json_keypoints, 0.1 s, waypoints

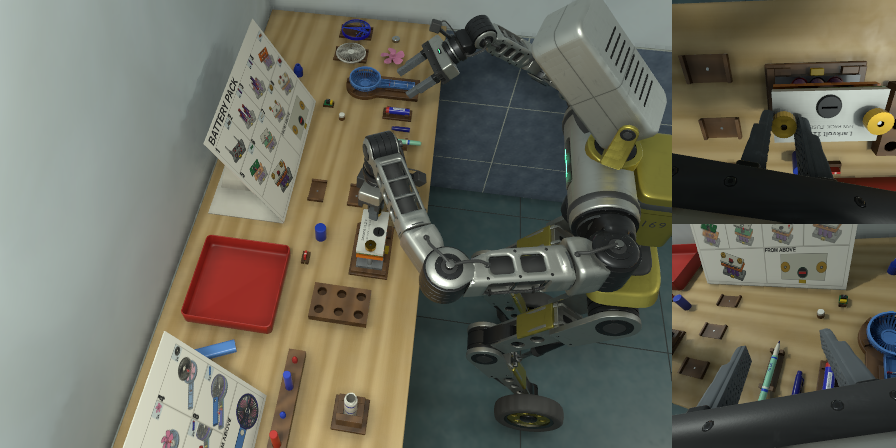R 458 -300 171, 76 31 -57, 38 -93 0, 72. L 486 56 106, 0 0 -100, 26 97 0, 24. Base. Camera 428 859 1224, 10 -55 -83, -99 -17 -1
{"right": {"points": [367.1, -337.0, 239.9, 440.9, -257.5, 171.1, 475.5, -342.6, 171.2]}, "left": {"points": [485.7, 55.6, 226.4, 491.6, 76.6, 106.4, 480.4, 34.5, 106.4]}, "base": [0.0, 0.0, 0.000]}

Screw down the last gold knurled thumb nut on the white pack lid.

{"right": {"points": [367.1, -335.9, 239.9, 440.9, -256.4, 171.0, 475.5, -341.6, 171.2]}, "left": {"points": [486.4, 56.3, 226.8, 508.1, 75.2, 106.8, 465.1, 36.9, 106.8]}, "base": [0.1, 0.0, 0.000]}
